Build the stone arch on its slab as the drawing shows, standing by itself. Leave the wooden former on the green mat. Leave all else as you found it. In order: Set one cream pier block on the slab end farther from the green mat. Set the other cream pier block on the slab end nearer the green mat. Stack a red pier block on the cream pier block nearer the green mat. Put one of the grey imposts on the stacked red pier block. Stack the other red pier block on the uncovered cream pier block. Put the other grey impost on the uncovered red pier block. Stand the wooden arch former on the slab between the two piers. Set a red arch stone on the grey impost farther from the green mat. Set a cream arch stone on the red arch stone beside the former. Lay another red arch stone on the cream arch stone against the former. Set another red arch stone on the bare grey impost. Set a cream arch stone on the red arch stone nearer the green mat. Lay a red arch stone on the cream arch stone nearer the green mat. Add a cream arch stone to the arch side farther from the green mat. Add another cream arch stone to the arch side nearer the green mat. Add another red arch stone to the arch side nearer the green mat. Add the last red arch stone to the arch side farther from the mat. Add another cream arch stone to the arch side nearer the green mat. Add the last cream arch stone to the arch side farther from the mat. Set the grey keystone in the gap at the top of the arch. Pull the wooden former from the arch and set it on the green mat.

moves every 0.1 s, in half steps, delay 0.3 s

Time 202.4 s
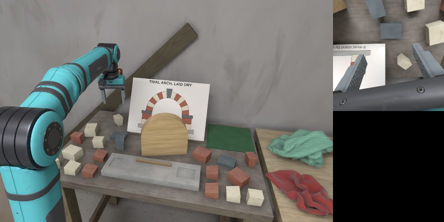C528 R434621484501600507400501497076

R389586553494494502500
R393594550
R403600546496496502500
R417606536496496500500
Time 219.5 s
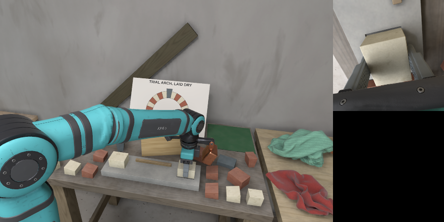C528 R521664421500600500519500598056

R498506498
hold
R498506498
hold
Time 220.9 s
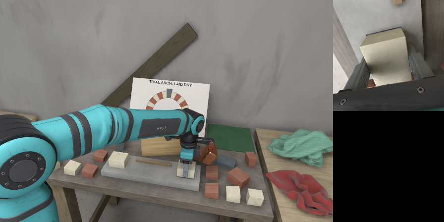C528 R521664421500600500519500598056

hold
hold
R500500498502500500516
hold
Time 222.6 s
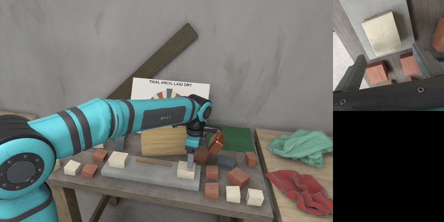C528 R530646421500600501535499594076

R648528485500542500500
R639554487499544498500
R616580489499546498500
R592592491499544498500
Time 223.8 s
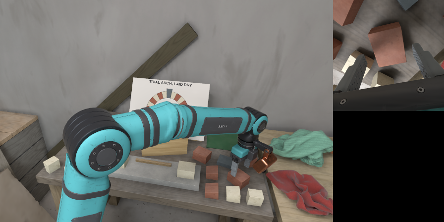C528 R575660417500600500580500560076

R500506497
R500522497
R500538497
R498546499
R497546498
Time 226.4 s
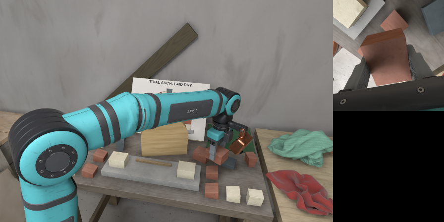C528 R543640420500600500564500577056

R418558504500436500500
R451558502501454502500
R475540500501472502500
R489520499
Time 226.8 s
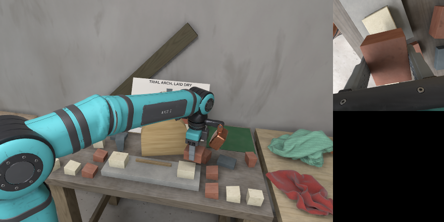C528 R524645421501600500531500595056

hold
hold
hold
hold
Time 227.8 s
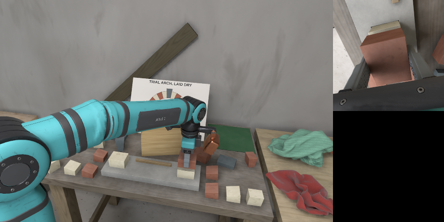C528 R521652421500600500519500598056

R498500498
hold
hold
hold
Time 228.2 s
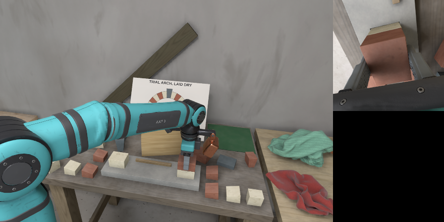C528 R521655421500600500519500598056

R500498498502500500516
hold
hold
R498498498500500500500
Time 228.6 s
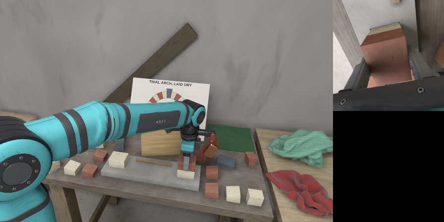C528 R521655421500600500519500598066

R498496498
R498482498
R500464498
R504434501500504500500
R513412506500510500500
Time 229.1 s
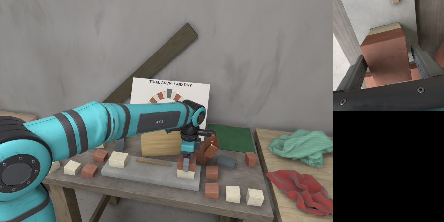C528 R521654421500600500519500598072

R539400521500520500500
R567404535500530500506
R596430549500532500500
R616460557500530500500
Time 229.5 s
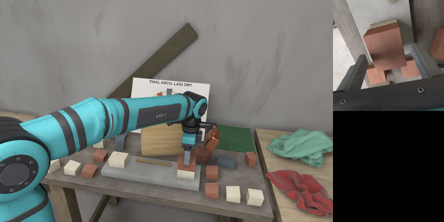C528 R523643422500600500523500597072

R624494560500522500500
R625522559500516500500
R621548555500510500500
R613568552500508500500
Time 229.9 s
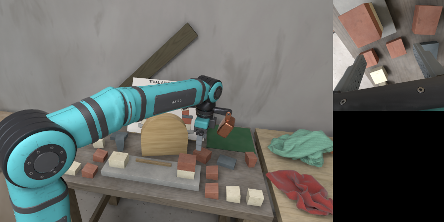C528 R540634431500600500539500592078

R601588546
R587602539
R570608530501502497500
R553604521501502497500
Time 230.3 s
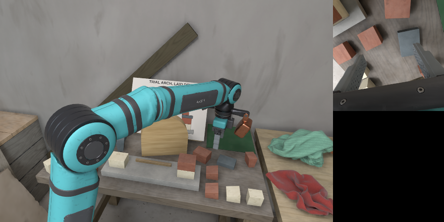C528 R558644440499600500544501590078

R533584513
R517558507
R508530503
R502512499
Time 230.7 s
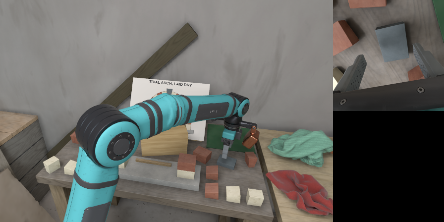C528 R568661444500600500545500590078

hold
hold
hold
R499510498
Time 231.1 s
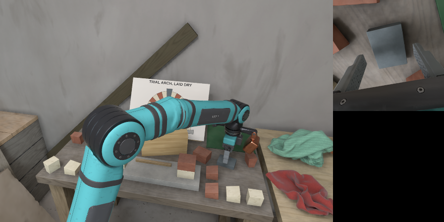C528 R570665445500600500545500589078

R499522498
R499532498
R497532499
R497528499
R497522499
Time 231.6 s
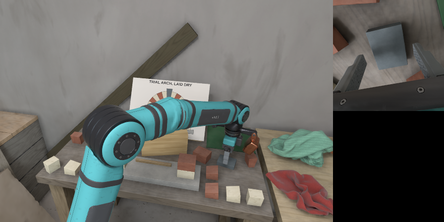C528 R570667445500600500545500589078

R499516498
R499508498
R499502498
hold
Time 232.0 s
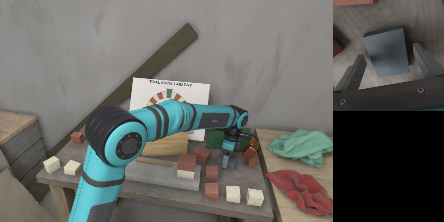C528 R570672445500600500545500589078

R499498498500500500471
hold
hold
hold
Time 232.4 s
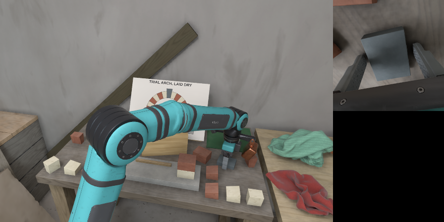C528 R570673445500600500545500589078

R499494498
R497482499
R496462497
R487428493500496500500
R478400487500492500500
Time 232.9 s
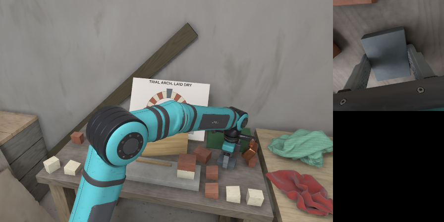C528 R570673445500600500545500589057

R463378480500488500500
R452370474500486500500
R436372466500486500500
R424380461500486500500
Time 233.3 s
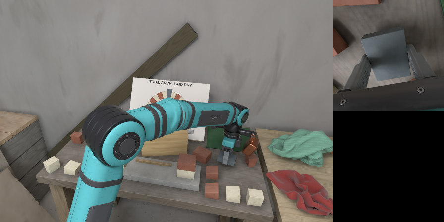C528 R568663444500600500542500591057

R412392454500486500500
R403404450500486500500
R392420444501486502500
R384440440501484502500
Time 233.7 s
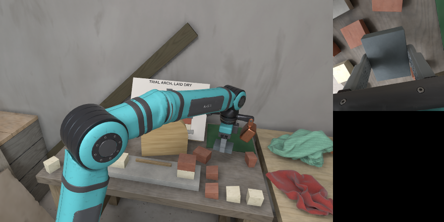C528 R558643439500600500535500594057

R379470438501484502500
R379500438500484500500
R392532447500486500500
R413552456500488500500
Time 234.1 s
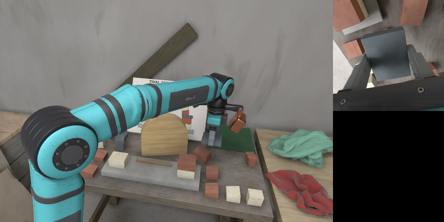C528 R541632430500600500528500596057

R442556470
R466546483
R484526491
R493510495
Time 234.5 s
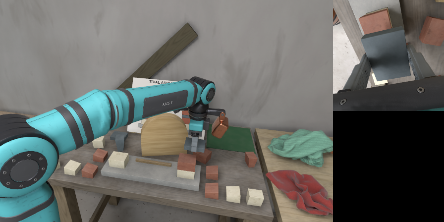C528 R525637422500600500520500598057

hold
hold
R498508498
R498518498
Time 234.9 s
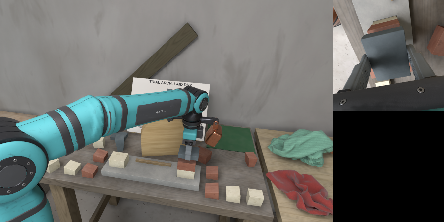C528 R522642421500600500519500598057

R498522498
R500520498
R500512498
R500508498
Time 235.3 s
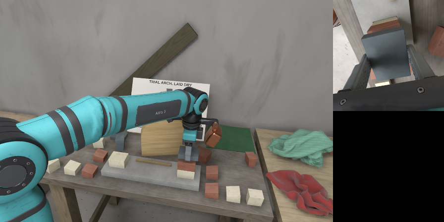C528 R522644421500600500519500598057

hold
hold
hold
R498498498500500500517
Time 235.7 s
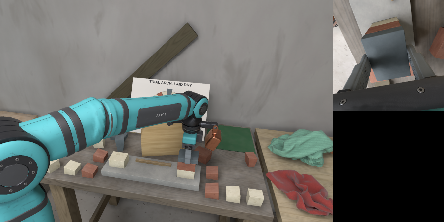C528 R522646421500600500519500598057

hold
hold
hold
R498490498
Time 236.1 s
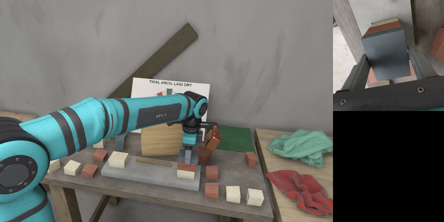C528 R522647421500600500519500598074

R500474498
R507448505500510500500
R518424517500528502500
R537420540503546505500
R559438564505558513500
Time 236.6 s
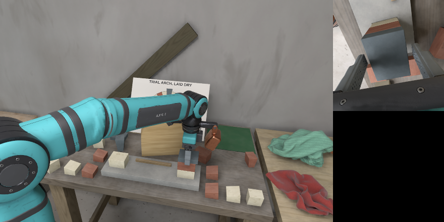C528 R522645421500600500519500598074

R573476586508558518500
R581516596512546523500
R576552598514532522500
R566580591515518521500
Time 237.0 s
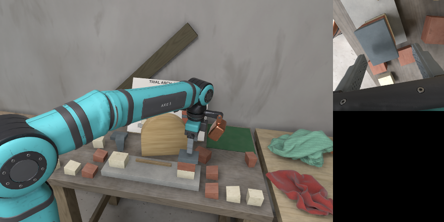C528 R528633428496600502542500591074

R552598578514510517500
R536606565509504513500
R522596548506502508500
R509574530
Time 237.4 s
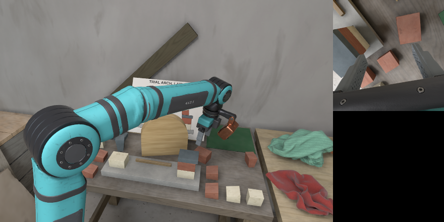C528 R540642443485598510558500582074

R502546516
R498524504
hold
R499500498
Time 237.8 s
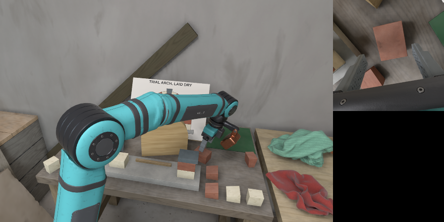C528 R544657451480597513559501581074

hold
hold
hold
hold
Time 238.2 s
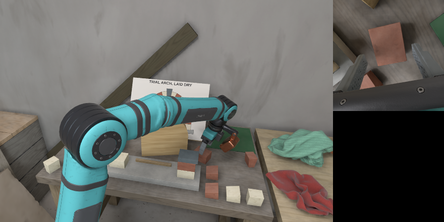C528 R544659452480597514559500581074

hold
R496496498
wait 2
R496514501
R492532503
R489548505
R488550507
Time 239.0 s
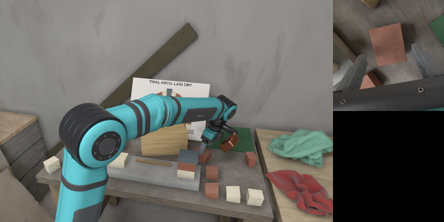C528 R544659452481597514559500581074

R489544505503502500500
R491536504
R491526501
R494516499500500500500
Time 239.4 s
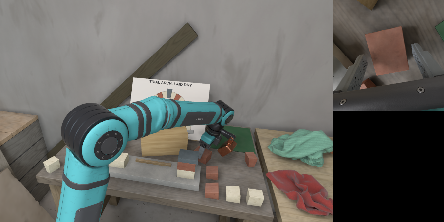C528 R543667453480597514559500581074

R497506500
hold
hold
R499498498500500500472
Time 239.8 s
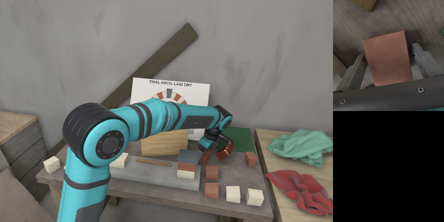C528 R542671453480597515559500581074

hold
hold
hold
hold
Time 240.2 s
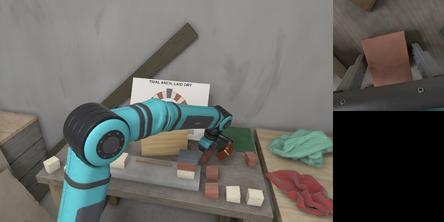C528 R542671454480597514559500581055

hold
R499488498
R498472497
R491442492502494499500
R480406480502486499500
R461380467500476500500
R442372455500466500500
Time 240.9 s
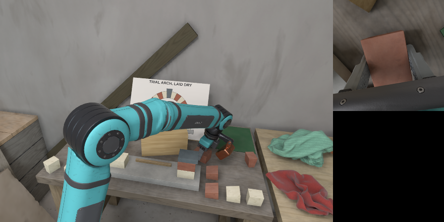C528 R542669453480597514559500581056

R422376450500464500500
R408386450500464500500
R391398455500470500500
R379410461500478500500
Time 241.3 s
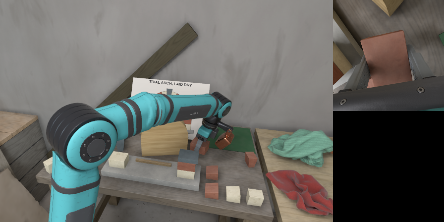C528 R534650448479597511546500589056

R368424467500484500500
R360436473501488502500
R355452479
R349466483499494503500
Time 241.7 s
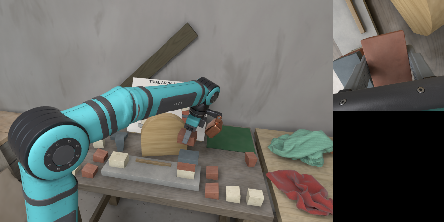C528 R516636441478597508533499594056

R348482483498494501500
R347494485500492500500
R347508486501492502500
R346520487501490502500
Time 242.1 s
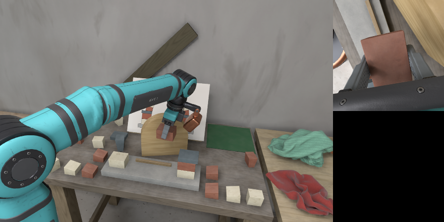C528 R493630438477597507529500596056

R349534488501490502500
R354548489500490500500
R371564489500492502500
R393578490500492502500
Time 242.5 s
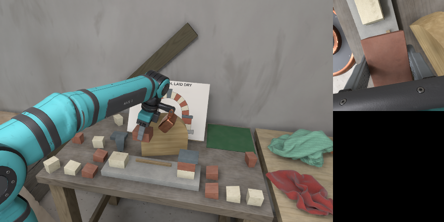C528 R469633437477597506524500597056

R423578493500494502500
R452568494
R475546497
R491524498
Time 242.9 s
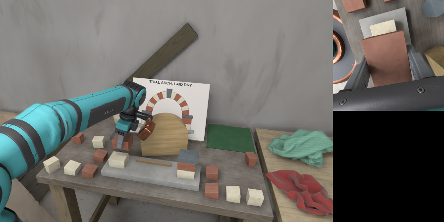C528 R451644435476597505520500598056

hold
hold
hold
hold
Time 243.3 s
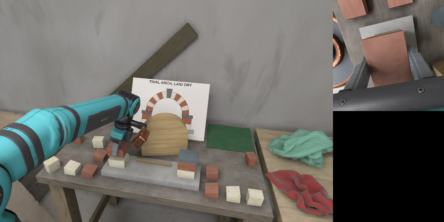C528 R448650435476597505519500598056

hold
hold
R500498498
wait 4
R500504498
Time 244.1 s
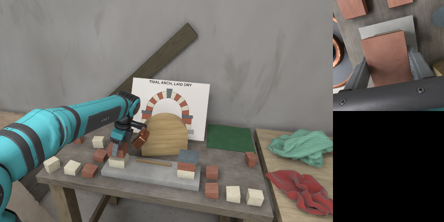C528 R448651435476597505519500598056

R500512498
R500518498
R500516498
R500510498
R500504498
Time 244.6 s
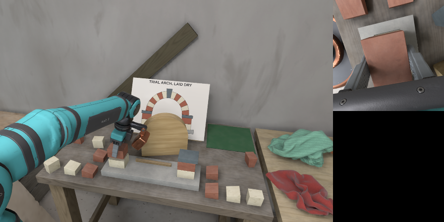C528 R448653435476597505519500598056

R500500498
hold
hold
R500500498500500500516
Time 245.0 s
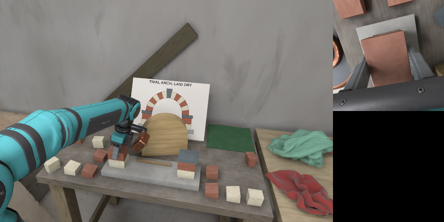C528 R448655435476597504519500598056

hold
hold
hold
R502490498
R504474497
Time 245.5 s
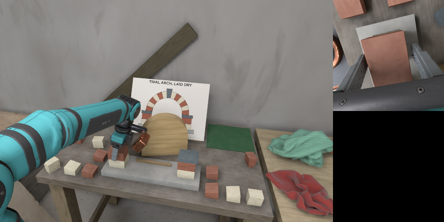C528 R448655435476597504519500598072

R510448498
R518418499500500498500
R521398516498500490500
R519392543496500480500
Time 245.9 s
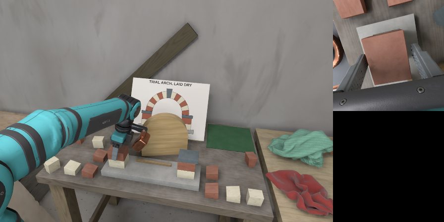C528 R449652435476597504519500598072

R511404577495500473506
R498426606494500471500
R485454623495502474500
R473484632497502482500
